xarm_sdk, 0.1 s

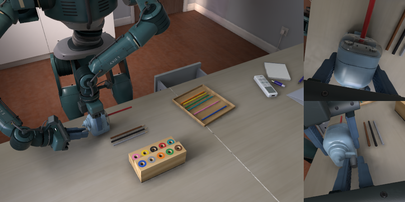R 423 -136 48, -15 90 -42, 99 16 -1, 14. L 388 -82 49, 1 1 -100, 99 17 1, 61. Base. Camera 1124 -171 762, -70 31 -65, 40 92 0
right.set_servo_cartesian([423.2, -136.4, 47.8, -178.3, -65.4, 97.7])
right.set_gripper_position(105)
left.set_servo_cartesian([387.9, -82.0, 48.6, 179.6, -0.2, 99.6])
left.set_gripper_position(470)
base.move(0.0, 0.0, 0.0)

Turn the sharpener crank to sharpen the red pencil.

right.set_servo_cartesian([396.6, -140.4, 24.9, -178.1, -65.1, 97.7])
right.set_gripper_position(92)
left.set_servo_cartesian([388.0, -81.0, 44.7, 179.2, -0.3, 99.8])
left.set_gripper_position(337)
base.move(-0.3, 0.0, 0.0)
